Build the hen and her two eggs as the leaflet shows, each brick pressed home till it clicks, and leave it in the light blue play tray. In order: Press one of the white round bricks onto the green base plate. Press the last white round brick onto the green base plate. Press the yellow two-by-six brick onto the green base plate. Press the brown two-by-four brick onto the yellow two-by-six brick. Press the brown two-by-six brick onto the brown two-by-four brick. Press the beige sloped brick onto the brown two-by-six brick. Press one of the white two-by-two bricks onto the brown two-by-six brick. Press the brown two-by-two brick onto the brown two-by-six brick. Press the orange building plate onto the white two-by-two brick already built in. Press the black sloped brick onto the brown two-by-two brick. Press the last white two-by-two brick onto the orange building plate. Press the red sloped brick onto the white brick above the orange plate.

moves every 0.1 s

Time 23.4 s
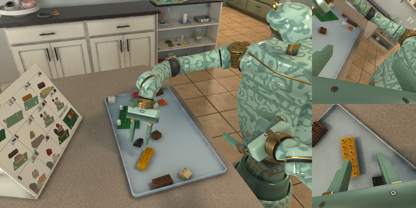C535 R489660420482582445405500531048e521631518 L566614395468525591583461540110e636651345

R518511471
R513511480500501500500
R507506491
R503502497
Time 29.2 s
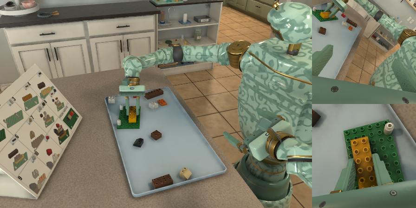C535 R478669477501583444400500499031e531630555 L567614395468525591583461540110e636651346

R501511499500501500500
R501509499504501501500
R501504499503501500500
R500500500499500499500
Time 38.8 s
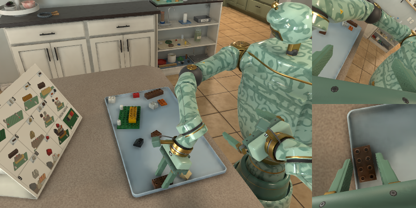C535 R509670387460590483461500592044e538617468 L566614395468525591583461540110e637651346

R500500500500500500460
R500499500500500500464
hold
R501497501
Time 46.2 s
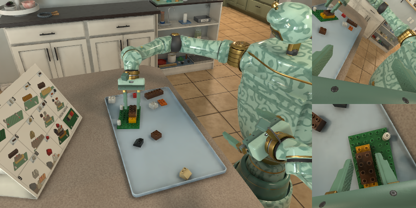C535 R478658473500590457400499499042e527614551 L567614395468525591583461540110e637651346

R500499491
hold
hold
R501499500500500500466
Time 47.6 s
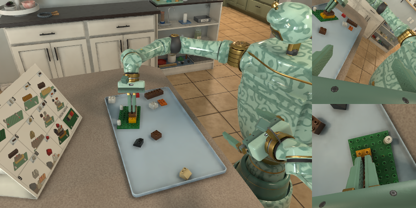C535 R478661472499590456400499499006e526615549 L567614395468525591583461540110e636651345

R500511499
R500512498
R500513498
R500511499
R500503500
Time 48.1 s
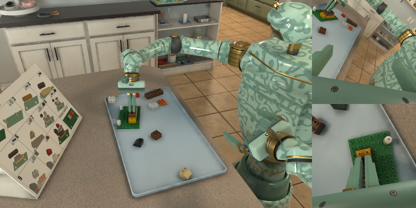C535 R478661472499590456400499499006e526615549 L567614395468525591583461540110e637651346

R500495503
R500493516
R501494528
R501501523
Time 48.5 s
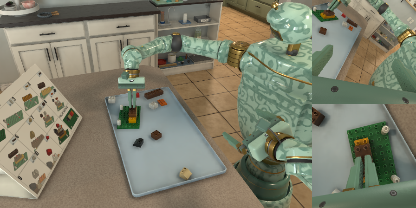C535 R478659479500590457400499499005e528615553 L567614395468525591583461540110e636651345

R500507508
R500510499e500500500
R500510498
R500512498
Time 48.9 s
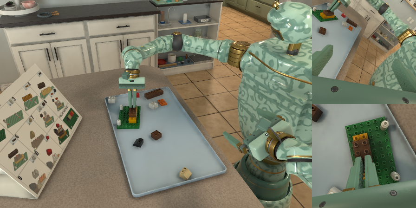C535 R478661480499590456400498499006e529614555 L567614395468525591583461540110e637651346

R500513498
R500513497
R500511498
R500503499
R500495500501500499536
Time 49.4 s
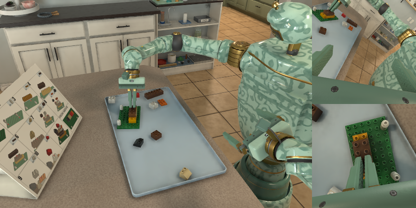C535 R478661480500590457400499499010e529614555 L567614395468525591583461540110e637651346

R500493499
hold
hold
hold
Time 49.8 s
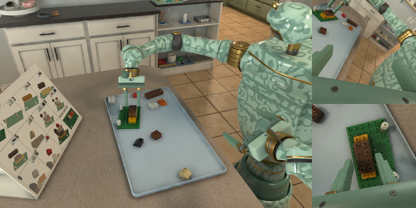C535 R478659480500590457400499499042e529614555 L567614395467525591583461540110e637651345

hold
hold
R501499501
hold
R501499501
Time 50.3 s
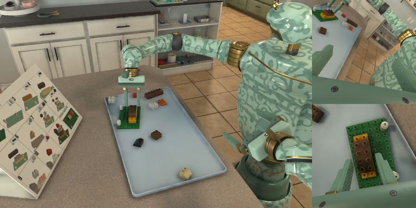C535 R478659480500590457400499499042e529614555 L566614395468525591583461540110e637651346

R504494506499503500500
R507490512499506500500
R510492519499510500500
R512497523499514500506
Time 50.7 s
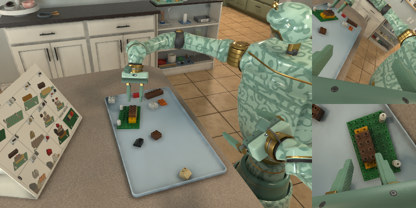C535 R481656486495590456401499510042e532613561 L566614395468525591583461540110e637651346

R513500525498517500500
R514501525498518500500
R514502525499518500500
R513502525499517501500
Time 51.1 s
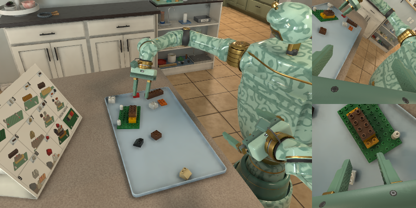C535 R486657497483589457407500536048e542614573 L566614395468525591583461540110e637651346

R513503525498517501500
R514504525498518500500
R514504525499518500500
R513504525499518501500
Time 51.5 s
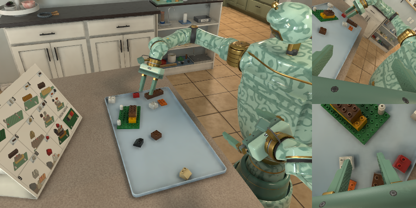C535 R492658507471587461419500559048e554615583 L566614395468525591583461540110e637651346

R513505526499517501500
R514506526499517501500
R513507525499517501500
R513507523499516501500e525501511
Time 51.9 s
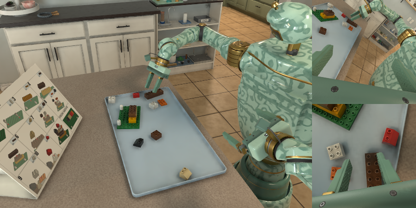C535 R497661518460586468437500578048e566614589 L567614395468525591583461540110e637651346

R511508520499512500500e522502509
R508508516500508500500e517502507
R505506509
hold
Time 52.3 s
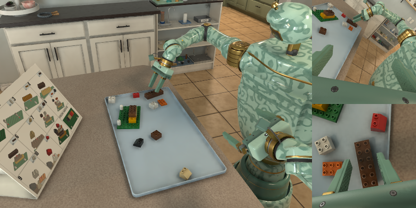C535 R500664524457586472445500584048e573615592 L567614395468525591583461540110e636651345

R501500500500500500500
hold
R500500500
R499504500
R499509501
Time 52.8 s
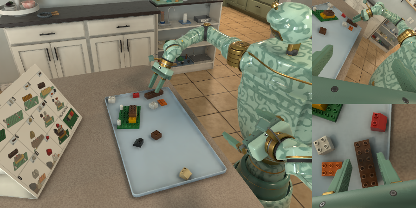C535 R500665524457586472445500584048e573615592 L567614395468525591583461540110e636651345

R500515501
R501517500
R501513500
R500506500
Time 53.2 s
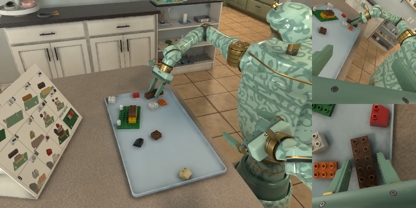C535 R500671524457586472445500584048e572615592 L566614395468525591583461540110e636651345

hold
R500500500
R500500500500500500460
R500500500500500500460
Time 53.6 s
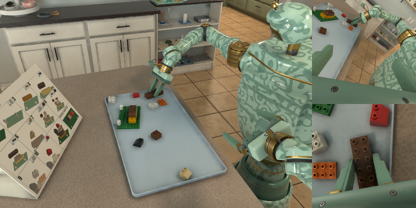C535 R500672524457586472445500584031e572615592 L567614395468525591583461540110e636651345

R501499501500499500467
hold
R500498500
R499489498
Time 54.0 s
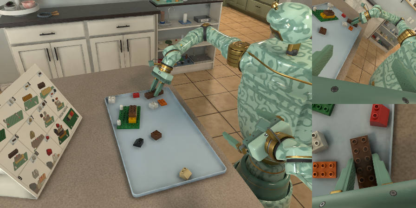C535 R500671524457586471444500583031e572615592 L566614395468525591583461540110e636651345

R498480495500499500500
R495478488500494500500
R491480480500489500500
R488483474500486500500
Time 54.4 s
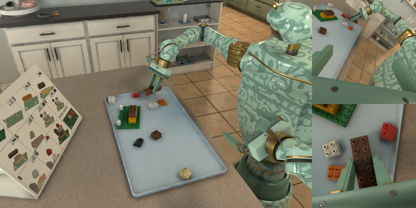C535 R497662517461586467436500577031e568615590 L567614395468525591583461540110e636651345

R487486473500484500500
R487488473500482500500
R488490473499482500500
R488492473499483500500
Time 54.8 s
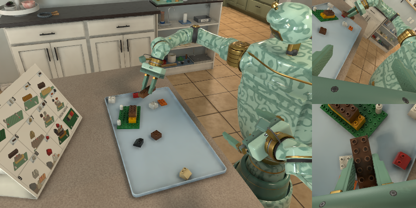C535 R492658506471586458418500558031e556615584 L566614395468525591583461540110e636651345

R488492474500483500500
R488492474500482500500
R488494474500482500500
R488495473500483500500e475496477
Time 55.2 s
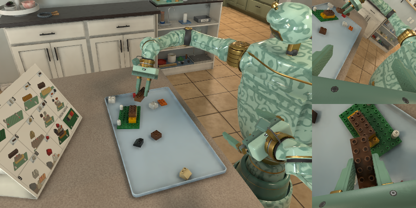C535 R486655494483586452406500534031e545615576 L566614395468525591583461540110e636651345

R488496473499483501500
R488496474499483501500
R488498474500483500500
R488500475500484500500
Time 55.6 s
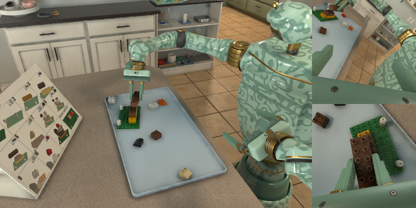C535 R481654483495586449400500509031e535614564 L566614395468525591583461540110e637650346

R490503477500487500500
R493507484500492501500
R496511490500496501500
R498508496
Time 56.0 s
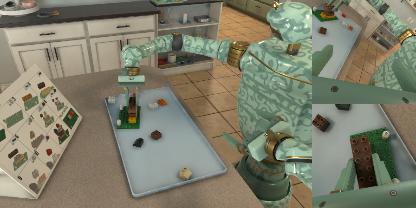C535 R478657476501586448400500498031e529614556 L566614395468525591583461540110e637650346

hold
R500499501500500500500
R501499501
R501500500
R502505500
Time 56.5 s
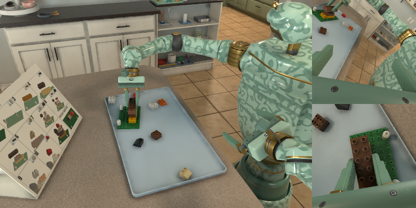C535 R478658476501586448400500498031e529615555 L566614395468525591583461540110e637650346

R503509501500500499500
R500506502
R498502503
R497502501
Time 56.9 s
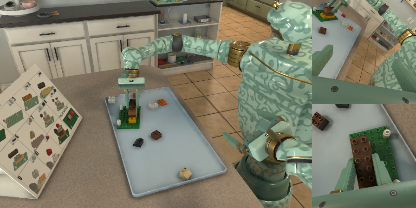C535 R478659477501586448400501498031e529616555 L567614395468525591583461540110e637650346

R498502498
R501502498
R504501499
R503501501
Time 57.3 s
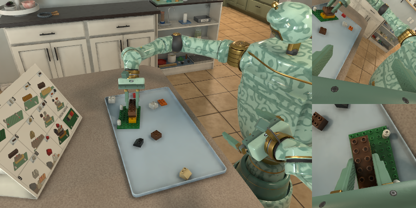C535 R478660477501586448400500499031e529616555 L566614395468525591583461540110e637651346

R501502502
R499501501
R498501499
R500501499
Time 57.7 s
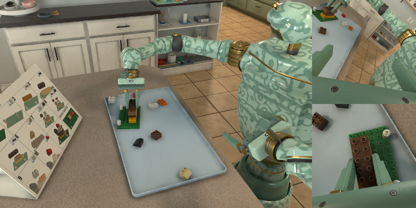C535 R478660477502586448400501498031e529616555 L567614395468525591583461540110e637650346

R503503500501500500500
R502509499503500499500
R501516498505499498500
R501517498501499499500
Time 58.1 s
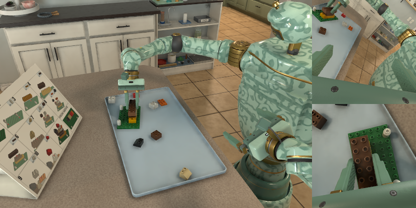C535 R478661476502587451400501498031e528615554 L567614395468525591583461540110e637650346

R501513498497500500500
R501511499500500500500
R501509499504500500500
R501505499503500500500
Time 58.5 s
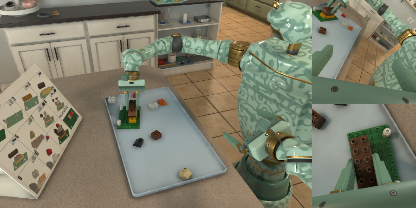C535 R478662476500587450400499498032e529616555 L567614395468525591583461540110e637651346

R501501500499500499500
R501500500
hold
R501500500499500499500
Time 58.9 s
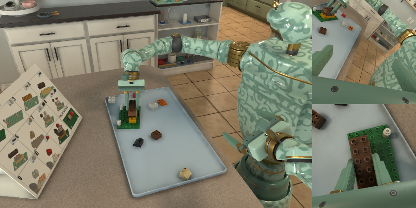C535 R478662476501586450400500498031e529616555 L567614395468525591583461540110e637651346

hold
hold
R501500500500500499514 L502500498498497498460
R501497500500500499512 L503502495495493497460
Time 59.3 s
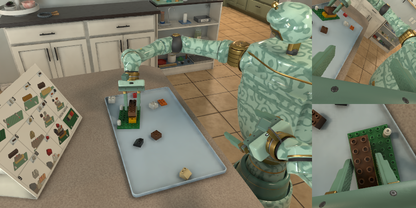C535 R478662476502586450400501498045e529616555 L567614395465528590581460543087e637650345

R500486500 L504504492492490496460
R501472499 L504506492490488494478
R505462493500503500500 L505506492489487494500
R509460486500507500500 L505507492489488494500
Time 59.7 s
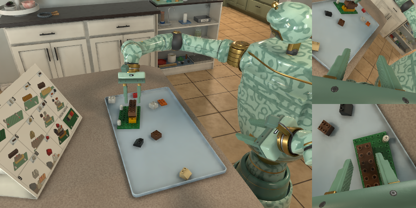C535 R479650474500586449400501501043e529613554 L568617391453543577568462562050e644646342

R512467480501512500500 L505508492488488494500
R514477477502516500494e499487496 L504508492488488494500
R515485476502518501500 L504508492487489495500
R515490477501519501500 L504508492487490495500
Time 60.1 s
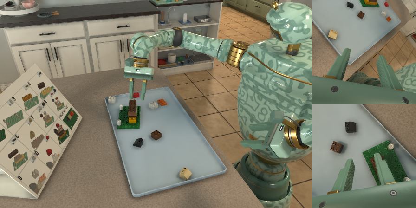C535 R485641465488587453403500524037e528607552 L570620388446560559553470579050e648639338

R515495477501519500500 L505508492487490495500
R515497477501519499500 L505509492486490495500
R514499477501519499500 L505510492486490495500
R514500478501519500500 L504510493486490495500
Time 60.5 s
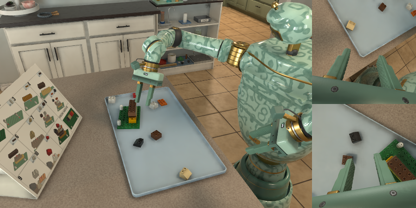C535 R491640455477588459414501550037e526605546 L572625384444574538539483591050e651632336

R514502478502519500500 L504510492486491496500
R514502478502519500500 L505510493487493497500
R515503478501519499500 L505511494489495497500
R515504479501519499500 L503511495492496498500
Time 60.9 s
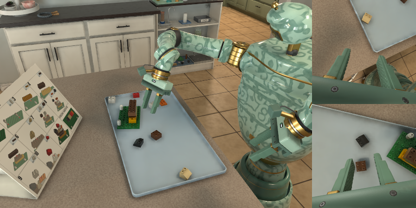C535 R498641446468589469431501572037e523602535 L573629382445581518529498596050e651626335

R514505479501519499500 L502506497496498499500
R514505478501519499500
R514506478501519499500 L501500500
R515506478501519500500
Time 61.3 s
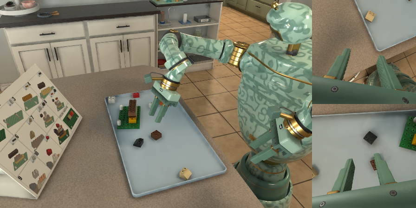C535 R503644436463591480454500589037e521600521 L573631381445582516528500596050e651626335

R515507479500519500500
R515507479500519499500
R514508478500519499500
R514508478500518499500
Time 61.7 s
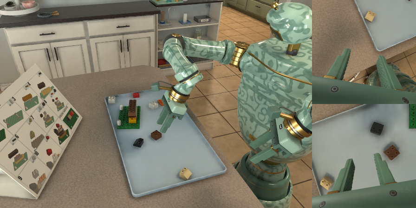C535 R510647427460591492481500598037e523599505 L573631381445582516528500596050e651626335

R515509478500518499500
R515509479500519498500
R515510479500519498500
R515510478500518499500
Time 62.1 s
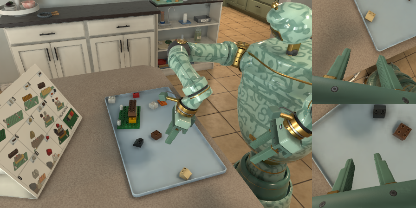C535 R516652417462593503509500600037e527600489 L573631381445582516528500596050e651626335

R515510477500518499500
R515511477499519499500
R516512477499519499500
R516513477499518499500
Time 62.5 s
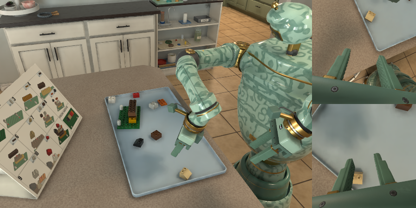C535 R522657407467593513536500593037e534603474 L573631381445582516528500596050e651626335

R516513477499517499500
R515513478499516500500
R513513481499512500500
R510512485499507500500
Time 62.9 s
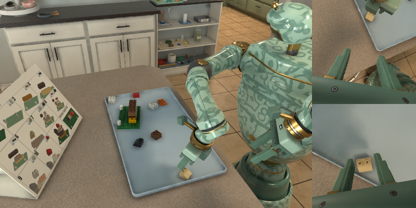C535 R528663399471594519555500584037e544608461 L573631381445582516528500596050e651626335

R506507492499503500500
R502502498
hold
hold
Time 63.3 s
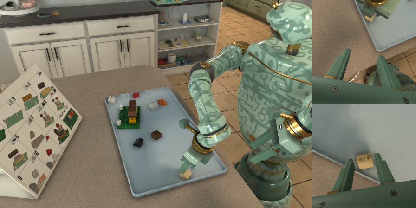C535 R529664397471594519556500583037e547610459 L573631381445582516528500596050e651626335

R501506500
R502512500
R501515500
R500513500
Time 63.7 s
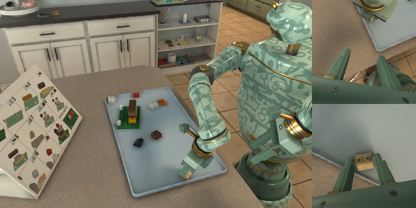C535 R529669397471594519556500583037e547612459 L573631381445582516528500596050e651626335

R500509501
R501504501
R500501500
R500500500
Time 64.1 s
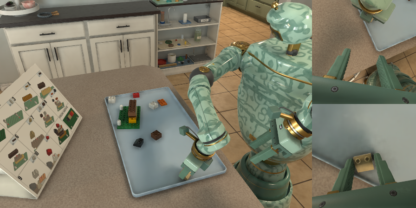C535 R529671397471594519556500583037e547614459 L573631381445582516528500596050e651626335

hold
R501500501500500500463
hold
hold
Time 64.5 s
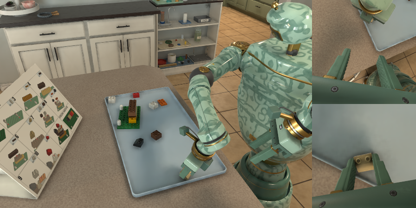C535 R529671397471594519556500583031e547614459 L573631381445582516528500596050e651626335

R500499500
R500498501
R498489503500499500500
R496480507500498500500
R492479514500493500500
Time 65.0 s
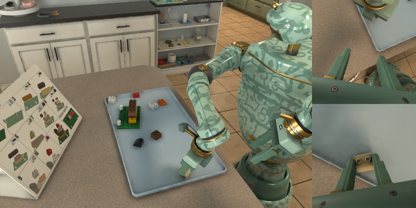C535 R528667398471594518554500584031e545611461 L573631381445582516528500596050e651626335

R488483520500488499500
R485487523501484499500
R485489524501483499500
R486491524501482500500
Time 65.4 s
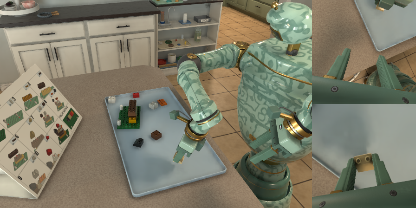C535 R523661407468594512535500594031e535606473 L573631381445582516528500596050e651626335

R486491524500482500500
R485492524500482499500
R486493523500481499500
R486493522501481500500
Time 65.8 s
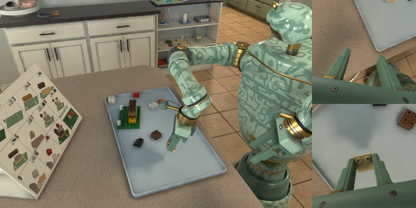C535 R516658417466594502508501600031e527604488 L573631381445582516528500596050e651626335

R486493522501482500500
R486494522500482500500
R486494523500482499500
R487495523501482499500
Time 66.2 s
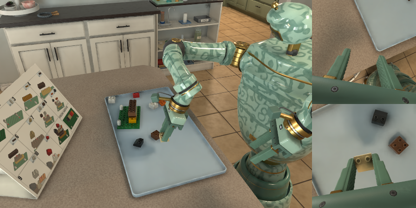C535 R510655427466594493481500598031e522602502 L573631381445582516528500596050e651626335

R487495522501482499500
R487495521500482500500
R486494522500482500500
R486495522500482500500
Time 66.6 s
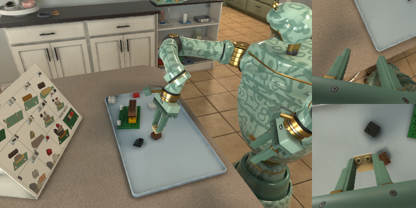C535 R504653436469594485455500589031e521603516 L573631381445582516528500596050e651626335

R487495522500482499500
R487496522500481499500
R487496522500481499500
R487496522500482500500
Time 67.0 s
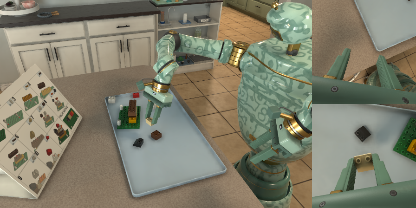C535 R498651445475594477432500573031e521604529 L573631381445582516528500596050e651626335

R487496522500482500500
R486496522500481500500
R486496522500481499500
R487496522500482499500
